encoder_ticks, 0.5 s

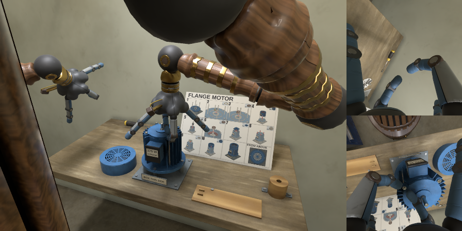R joints 40 61 -94 127 62 -100 49, 492 -36 193, 3 7 -100, 82 57 7, 22, tips 0 -21 163, 146 0 157, 0 21 163, -146 0 158. L joints 97 60 -111 146 5 -81 -49, 581 410 290, 78 26 -57, -6 94 34, 24, tips 0 22 163, 144 0 160, 0 -22 163, -146 0 157. Torso joints 418. Base. Camera -138 -316 569, 85 35 -39, 37 -93 -2
2499,2739,977,3491,2753,914,2609,22,0,-21,163,146,0,157,0,21,163,-146,0,158,3156,2727,783,3704,2108,1127,1494,24,0,22,163,144,0,160,0,-22,163,-146,0,157,418,0,0,2048

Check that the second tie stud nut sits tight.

2440,2843,968,3484,2831,958,2413,24,0,-21,163,146,0,158,1,22,163,-145,0,158,3157,2727,782,3703,2108,1128,1494,25,0,22,163,146,0,157,-1,-22,163,-146,0,157,418,0,0,2048
